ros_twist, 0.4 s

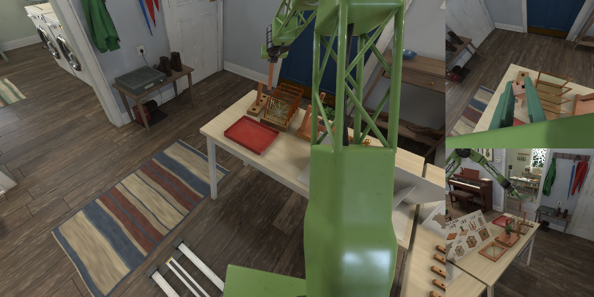R 1061 156 1126, 77 0 -64, 7 -99 9, 19. Base. Camera 19 209 1556, 68 13 -73, 18 -98 0

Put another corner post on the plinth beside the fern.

twist: {linear: {x: -0.086, y: -0.165, z: 0.092}, angular: {x: -0.17, y: 0.00, z: 0.44}}
gripper: {position: 0.000}
cmd_vel: {linear: {x: 0.000, y: 0.000}, angular: {z: 0.000}}
